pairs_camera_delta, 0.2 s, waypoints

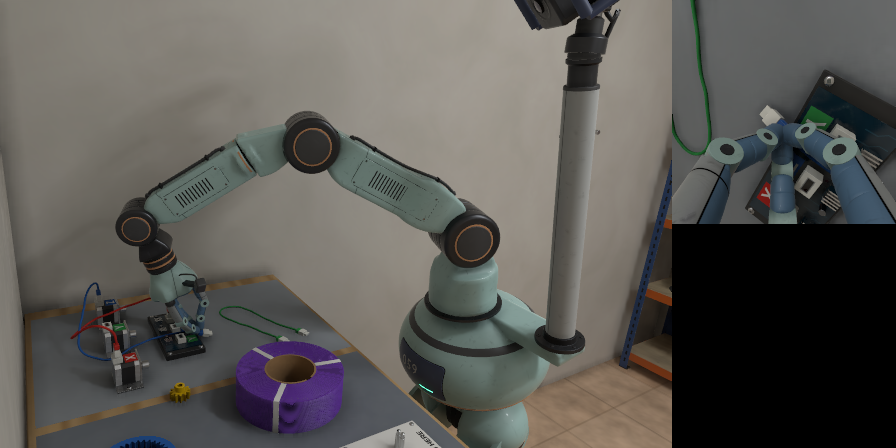R -292 209 1046, 28 85 44, -85 44 -29, 0, tips 0 -7 149, 6 2 148, -5 1 148. Base. Camera 552, 6 -96 -29

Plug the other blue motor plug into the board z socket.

position x=+1 y=-5 z=-1 rotation rx=+0.1 ry=+0.0 rz=-0.1 grip=+18 thumb thumb_x=+0 thumb_y=+20 thumb_z=-12 index index_x=-22 index_y=-11 index_z=-15 middle middle_x=+23 middle_y=-12 middle_z=-17
